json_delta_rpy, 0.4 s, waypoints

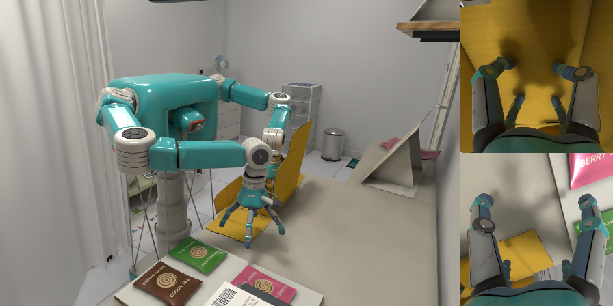R 545 -253 862, 3 -7 -100, -92 -38 0, 126, tips 0 -81 118, 81 0 119, 0 81 119, -81 0 119. L 460 38 815, 0 0 -100, 73 69 0, 65, tips 0 41 123, 50 0 123, 0 -38 123, -47 0 123. Base. Camera 857 -856 1327, -51 79 -34, 84 55 2

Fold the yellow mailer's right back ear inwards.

{"right": {"position": {"x": -88.9, "y": -10.2, "z": -10.0}, "rotation": {"roll": -3.2, "pitch": -1.1, "yaw": -11.2}, "thumb": {"thumb_x": 0.0, "thumb_y": 0.5, "thumb_z": 0.3}, "index": {"index_x": 0.3, "index_y": 0.0, "index_z": -0.2}, "middle": {"middle_x": 0.0, "middle_y": 0.0, "middle_z": 0.1}, "ring": {"ring_x": -0.4, "ring_y": 0.0, "ring_z": 0.1}}, "left": {"position": {"x": -0.7, "y": 1.1, "z": -9.8}, "rotation": {"roll": 0.2, "pitch": 0.2, "yaw": 0.1}, "grip": 0.76, "thumb": {"thumb_x": 0.0, "thumb_y": 10.2, "thumb_z": 1.0}, "index": {"index_x": 0.7, "index_y": 0.0, "index_z": 1.0}, "middle": {"middle_x": 0.0, "middle_y": -21.7, "middle_z": 0.1}, "ring": {"ring_x": -5.4, "ring_y": 0.0, "ring_z": 0.6}}}
